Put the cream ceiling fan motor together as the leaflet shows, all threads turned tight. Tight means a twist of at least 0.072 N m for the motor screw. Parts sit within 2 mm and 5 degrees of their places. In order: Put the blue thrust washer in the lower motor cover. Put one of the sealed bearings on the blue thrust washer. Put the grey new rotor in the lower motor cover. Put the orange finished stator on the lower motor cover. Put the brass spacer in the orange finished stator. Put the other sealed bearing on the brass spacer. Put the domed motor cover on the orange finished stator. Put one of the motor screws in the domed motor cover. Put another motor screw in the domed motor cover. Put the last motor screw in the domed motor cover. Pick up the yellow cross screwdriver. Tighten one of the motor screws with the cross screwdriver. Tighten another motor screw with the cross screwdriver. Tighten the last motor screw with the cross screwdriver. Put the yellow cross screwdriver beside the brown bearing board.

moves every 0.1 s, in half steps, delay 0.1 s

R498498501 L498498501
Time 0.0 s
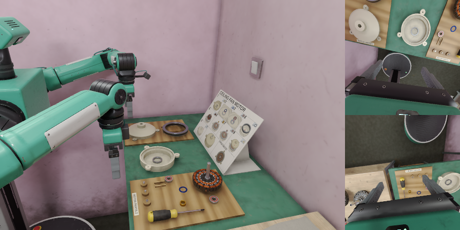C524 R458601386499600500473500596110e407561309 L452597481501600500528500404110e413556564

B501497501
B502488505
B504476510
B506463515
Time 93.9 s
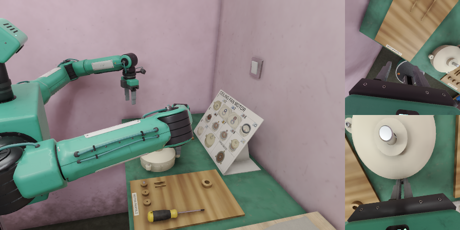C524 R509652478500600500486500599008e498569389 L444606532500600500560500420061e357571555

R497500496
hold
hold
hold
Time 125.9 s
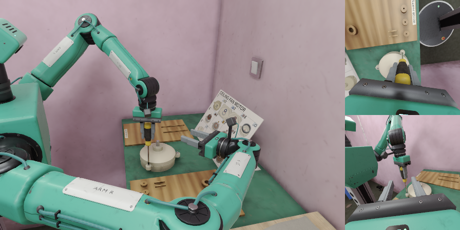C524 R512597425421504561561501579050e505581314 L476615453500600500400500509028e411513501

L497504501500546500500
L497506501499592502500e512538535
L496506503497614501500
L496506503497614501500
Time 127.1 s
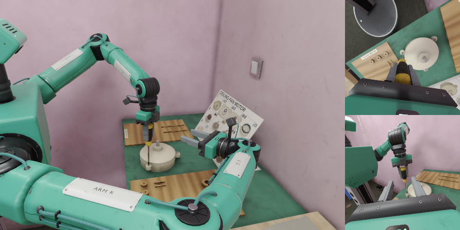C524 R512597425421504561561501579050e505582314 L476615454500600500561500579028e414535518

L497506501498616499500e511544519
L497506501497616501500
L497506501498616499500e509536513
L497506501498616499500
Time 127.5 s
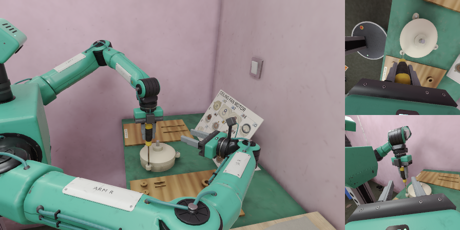C524 R512597425421504561561501579050e505581314 L476615453500600500600500510028e416542522

L497506501498616499500
R497498501 L497506501498618499500e509538509
L497506501498618499500
L498506499498616499500e506528507
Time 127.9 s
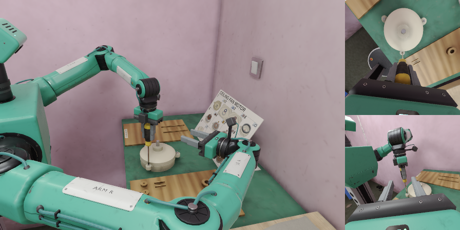C524 R512597425421504561561501579050e505582314 L476615453500600500575500434028e417548524

L498506499498616499500
L498506499498616499500
L496506500496616498500e505534509
L497506501496608500500
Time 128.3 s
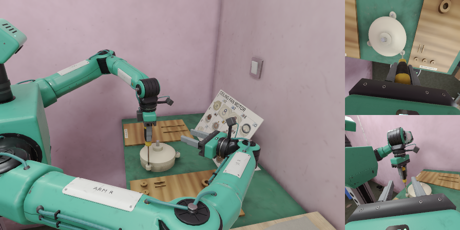C524 R512597425421504561561501579050e505581314 L476615453499600501504501400028e418553524

L497500501496570498500
L498494499498522499500
L498492499498462499500e496488500
L498492499498416499500
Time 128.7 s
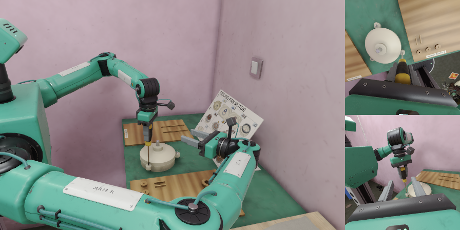C524 R513597425421504561561501579050e505581314 L476615453499600501485501401028e418553525

L497494501501392498500
L496498503503386499500
L497498501501386498500e497476492
L497500501500386500500
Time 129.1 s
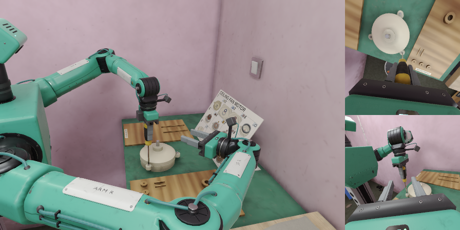C524 R513597425421504561561501579050e505581314 L476615453500600500560500420028e417549524

L498498504500386500500
L498498504500386500500e496474489
L496496503503386499500
L496496500503386499500
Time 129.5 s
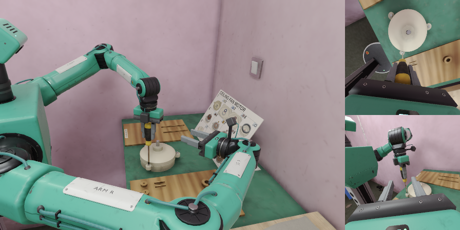C524 R513597425421504561561501579050e505582314 L476615454500600500599500489028e416543522

L496498500502386501500
L496498503500386500500e495470487
L496498503501386498500
L496498503503386499500
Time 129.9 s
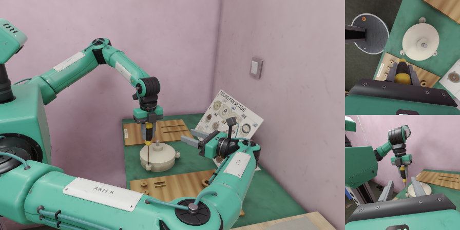C524 R513597425421504561561501579050e505581314 L476615454500600500576500565028e414536519

L496498500502386501500
L497498501501386498500e495464478
L497498501501386498500
L496498500503386499500
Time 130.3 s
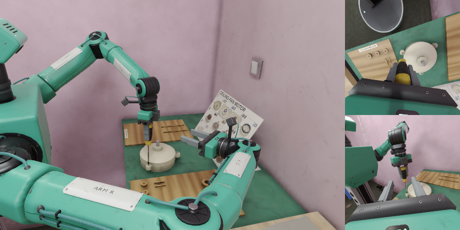C524 R513597425421504561561501579050e505581314 L476615454500600500505500600028e413529515

L496498500502386501500e497464470
L497498501500386500500
L497496501501386498500
L495496502503386499500
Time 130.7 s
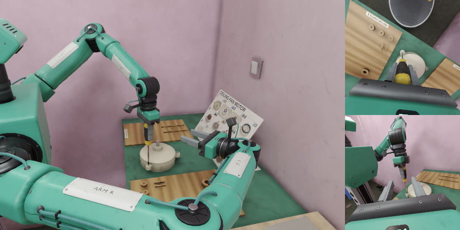C524 R513597425421504561561501579050e505582314 L476615454500600500430500572028e412521509

L496498500502386501500e497458454
L497500501500394500500
L499504502500432500500
L497508501500474500500
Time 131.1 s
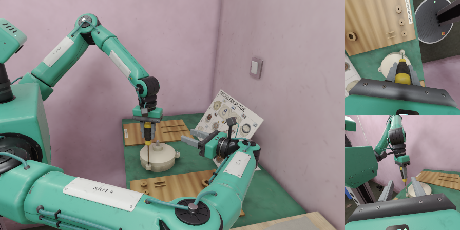C524 R512597425421504561561500579050e505581314 L476615453500600500401500511028e410513500

hold
hold
hold
L497506501500546500500
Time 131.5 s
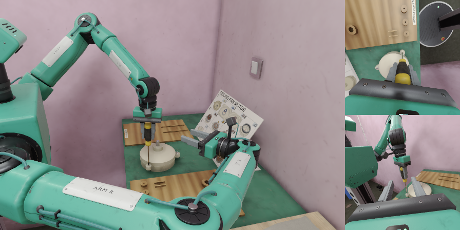C524 R512597425421504561561501579050e505581314 L476615453500600500400500508028e411513500

L497506501500592500500
L496506503497614501500
L496506503497616501500
L496506503497616501500e510548540
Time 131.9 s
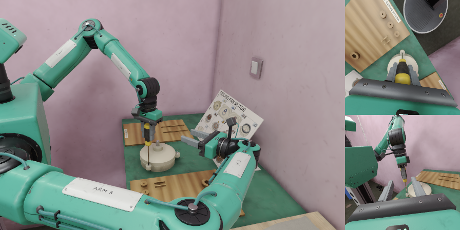C524 R513597425421504561561501579050e505581314 L476615453500600500430500571028e412521508

L495506502498616499500
L497506501498618499500
L497506501499618502500
L499506502497616501500e512546526
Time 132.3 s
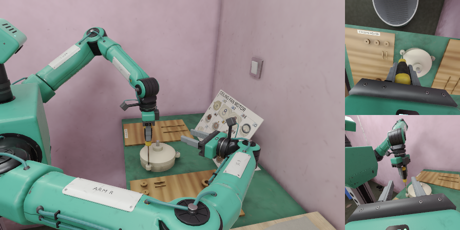C524 R512597425421504561561501579050e505582314 L476615453500600501504499600028e414529515

L496506503497616501500
L497506501497616501500
L497506501498616499500e510544520
L497506501497616501500
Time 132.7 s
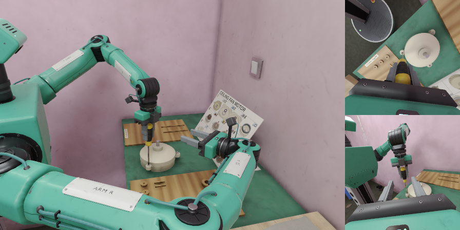C524 R512597425421504561561501579050e505581314 L476615454500600500576500566028e415537519

L497506501498616499500
L497506501498618499500e509538513
L497506501497618501500
L498506499498616499500
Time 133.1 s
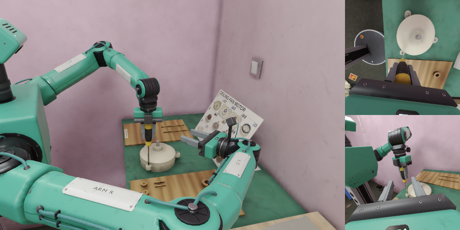C524 R512597425421504561561501579050e505581314 L476615454500600500599500489028e416543522

L498506499498616499500e508536511
L497506501498616499500
L497506501498616499500
L497506501498616499500e505532509
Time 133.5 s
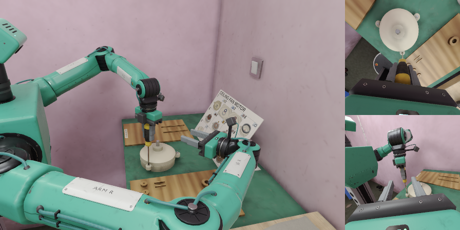C524 R512597425421504561561501579050e505581314 L476615453500600501561501420028e418549524

L498506499497616501500
L498506499497616501500e506528507
L496504500496610498500
L496498500496572498500
